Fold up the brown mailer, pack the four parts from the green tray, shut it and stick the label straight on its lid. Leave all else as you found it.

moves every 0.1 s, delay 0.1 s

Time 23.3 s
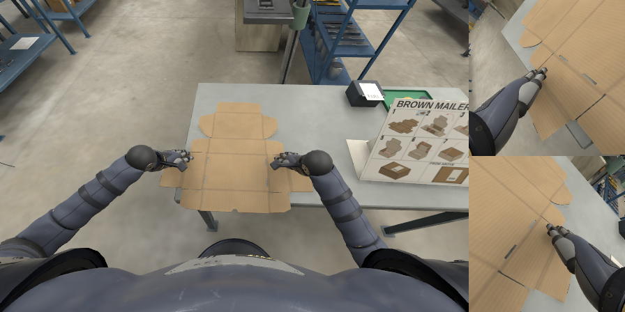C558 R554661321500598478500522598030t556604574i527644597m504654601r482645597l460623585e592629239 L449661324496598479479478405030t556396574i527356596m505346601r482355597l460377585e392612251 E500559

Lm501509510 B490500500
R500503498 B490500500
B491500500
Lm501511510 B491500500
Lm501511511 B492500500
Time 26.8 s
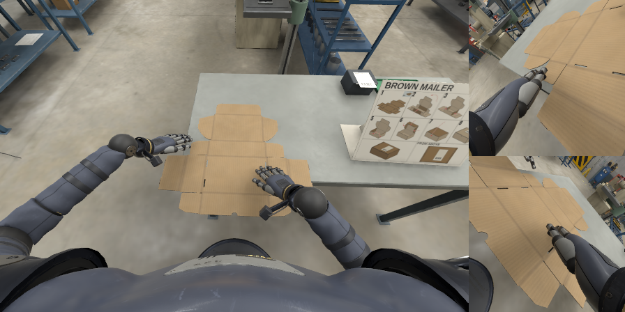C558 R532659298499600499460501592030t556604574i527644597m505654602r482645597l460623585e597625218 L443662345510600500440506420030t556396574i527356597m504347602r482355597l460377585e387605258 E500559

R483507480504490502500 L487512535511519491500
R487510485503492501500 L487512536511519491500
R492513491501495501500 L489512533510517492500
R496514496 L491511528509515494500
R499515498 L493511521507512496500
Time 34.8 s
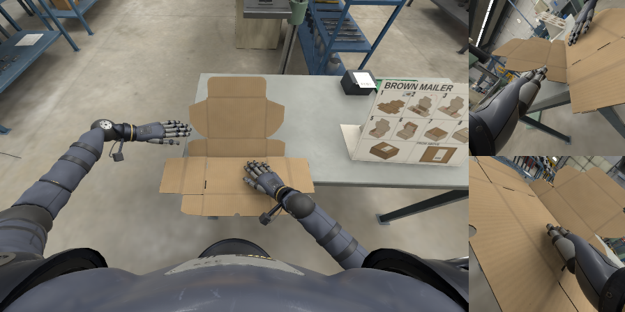C558 R529672314489598518451479584030t556604574i527643597m504654601r482646597l460623585e598625225 L440654349524596515408528473029t556396574i526356596m504347602r482355597l460377585e387603262 E500559

L543484466493505518500
L553483473492503520500
Rm500480518 L559483479491502521500
Rr500499500 L555484484491501520500
L547485487493500517500
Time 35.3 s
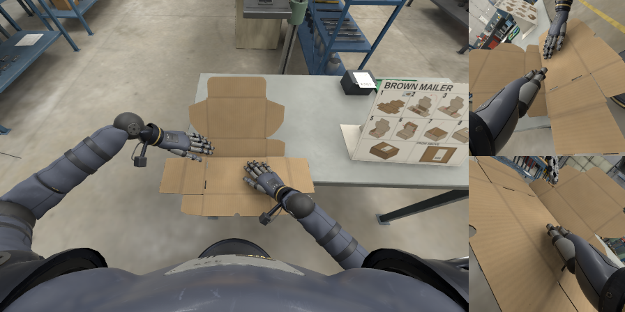C558 R528672314490598518451479584030t556604574i527643597m504654601r482645597l460623585e598625225 L465645332489599501403489478029t556396574i526356596m504347602r482355597l460377585e393601276 E500559

L536489490494500513500
Ri501499501m500480518r500501498 L527492493495500510500
Rr500501498 L516496497497500506500
Rr500501498
Rr500501497
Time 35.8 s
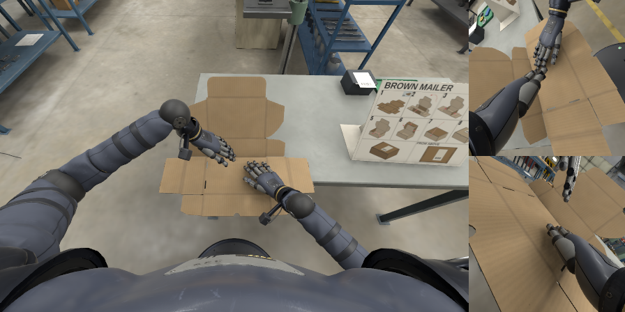C558 R528672314490598518450479584030t556604574i527643597m505654601r483644598l460623585e598625225 L479640327469595493407468480029t556396574i526356596m504347602r482355597l460377585e405603287 E500559

Rm500479518r500501497
Rr499502496
Rm500479518r499502495
Rr499503494
Rr500503494 L501501502
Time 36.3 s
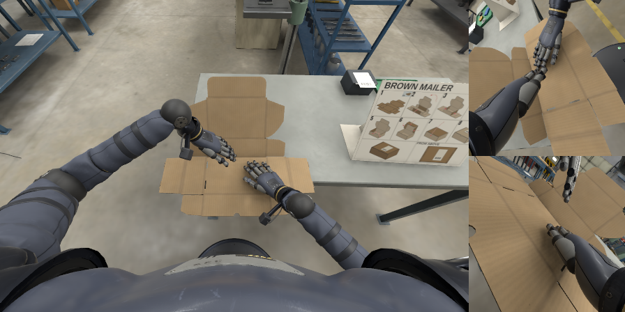C558 R528672314490598518451479584030t556604574i527643597m505654601r482646596l460623585e598625225 L479640327470595493407469480029t556396574i526356596m504347602r482355597l460377585e405603287 E500559

Ri500500501r500499501
Rr501499503
Rr500498504
Ri500497503m500478519r500498503
Ri500496504 Lt501501501i500501501
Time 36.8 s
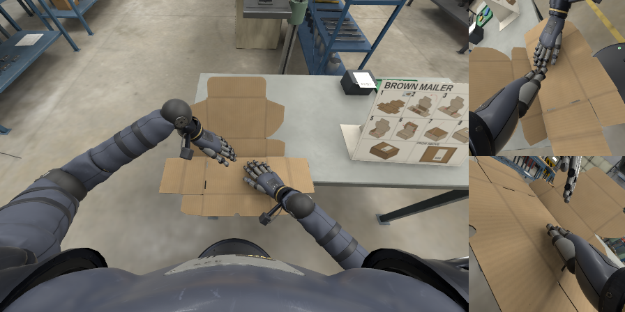C558 R528672314489598518451479584030t556604574i527644597m504654601r482646596l460623585e598625225 L479640327470595493407469480029t556396574i526356596m504347602r482355597l460377585e405603287 E500559

Ri500497502 Lt518514505i499503503m500502501
Ri500500499 Lt530543520i497507506m500506503r501502502l501500500
Rm500478519 Lt518576534i496511508m500515505r503508505l504499499
Ri500499501 Lt479598536i496510507m500516504r504509505l507498498
Ri500500501 Lt437597515m500514501r504508503l508498499
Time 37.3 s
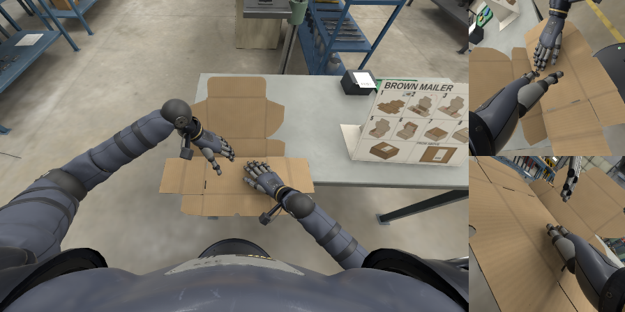C558 R528672314490598518450479584030t556604574i527643596m504654601r482645597l460623585e598625225 L479640327470595493407469480074t583452602i523366604m504359608r485361602l463377585e405603287 E500559

Rm500477519 Lt439565499i499503502m500507500r502504501
Rr501500501 Lt462532490m500503500r501504501l502500500
Lt486513492r500503501l501499499
Ri499500499 Lt497505494
Rr500500499 L500503501t497502497
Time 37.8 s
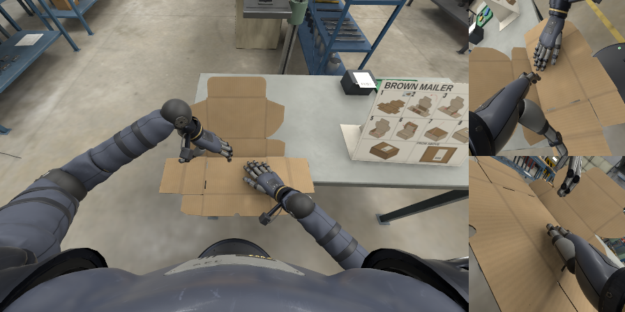C558 R528672314490598518450479584030t556604574i527644597m504654601r483645597l460623585e598625225 L479640327470595493407469480096t517535608i521370607m504369608r487369604l469376585e405603287 E500559

Ri499499500m501477520r499500500 L501514500500499500500t499501499
L501527498500498500500
Ri500500501 L501534496500497500500
Ri500499501r500500499 L501536496500497500500
Ri501500501r500500499 L501532497500498500500
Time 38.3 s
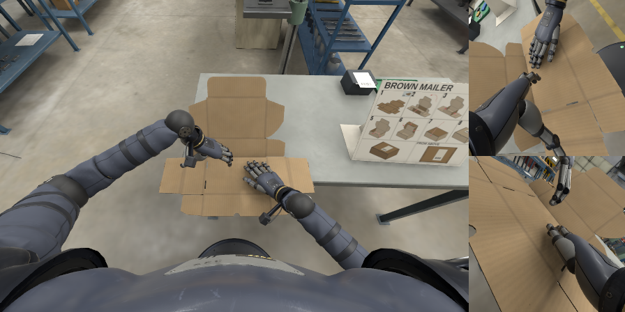C558 R528672314490598518450479584031t556604574i526644596m504654601r482646597l460623585e598625225 L479652325470595492408469477096t515537607i521370607m504369608r487369604l469375583e406607283 E500559

Rm501476520r500500499 L501524498
R502512498 L501513501
R501512500r500501497 L498511502m499499501
R501513502492501497500r500501497 L498509506
R501513504492502497500r500501496 L498508509498501504500
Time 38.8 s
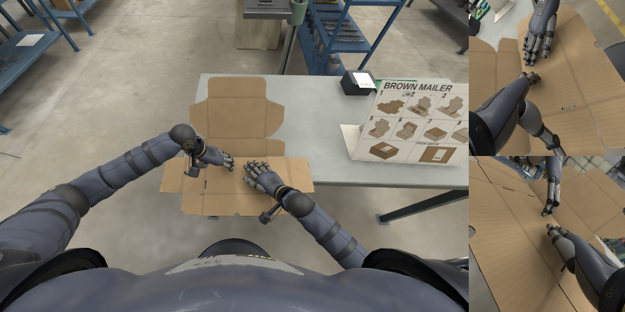C558 R528672315490598519451479584030t556604574i527644597m504653602r482644599l460623585e598626226 L480658326473596494407473475096t515537607i521370607m505371607r487369604l469375583e406609281 E500559

R501513506492502496500r499502495 L498508511498501504500m497497502
R500513507m499478518r499503495 L497508513
R501513507491501496500m498479517r500500501 L497508512497500504500m495496502
R501513505491501496500m498479517r500498504 L498508508497500505500
Rr500498503 L498508505m494497502
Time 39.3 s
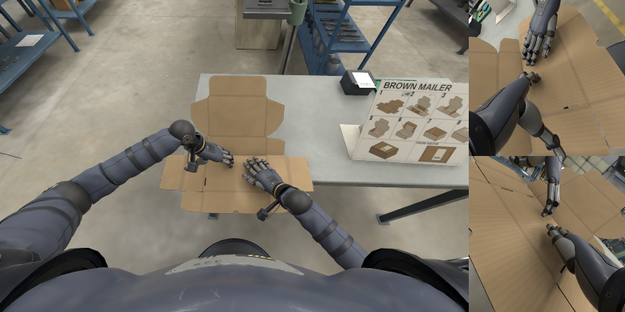C558 R528672318490598520453478585029t556604574i527644597m506651604r482646595l460623585e596627228 L480658330474596494406474478096t516537607i521370607m507370608r487369604l469375583e407608283 E500559

R502514502491501496500 L498509505498499505500
Rm497480516 Lm493497502
Rm497481516 L498509504m492497501
R502513502
R502502502 Lm492498501
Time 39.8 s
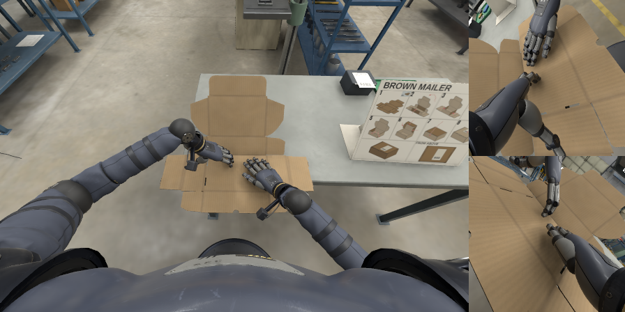C558 R528672318490597520453477585029t556604574i527644597m506651604r482645597l460623585e596627228 L480658331474597495406474479096t516537607i521370607m506369608r487369604l469375583e407608284 E500559

R502489501m497482515
R501485495494499498500m497484513 Lm492499501
R501487485499497500500m497490508
R499494472503495503500m499499501 Lm492501502
R497501461507493505500m501510492
